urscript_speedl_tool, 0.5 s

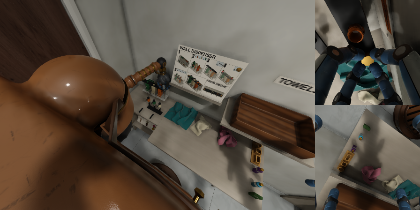R 640 478 -79, 0 100 0, -70 0 71, 195, tips 0 -110 179, 109 0 179, 0 109 179, -109 0 179. L 75 752 769, 16 99 -1, 12 -1 99, 19, tips 0 20 178, 19 -2 178, 0 -19 179, -20 -1 178. Base. Head 45 53. Camera 946, 0 80 60, 100 0 0

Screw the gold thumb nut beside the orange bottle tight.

speedl(in_tool([0.001, 0.001, -0.001, 0.00, 0.00, 0.00]), a=5) # right
rq_move(0) # right
set_thumb([0.000, 0.000, 0.000]) # right
set_index([0.000, 0.000, 0.000]) # right
set_middle([0.000, 0.000, 0.000]) # right
set_ring([0.000, 0.000, 0.000]) # right
speedl(in_tool([0.000, -0.001, -0.011, -0.13, -0.10, -0.30]), a=5) # left
rq_move(221) # left
set_thumb([0.002, 0.030, 0.012]) # left
set_index([0.041, -0.008, 0.019]) # left
set_middle([-0.009, -0.046, 0.022]) # left
set_ring([-0.044, 0.008, 0.022]) # left
set_base([0.000, 0.000, 0.000])
set_head([0.00, 0.00])
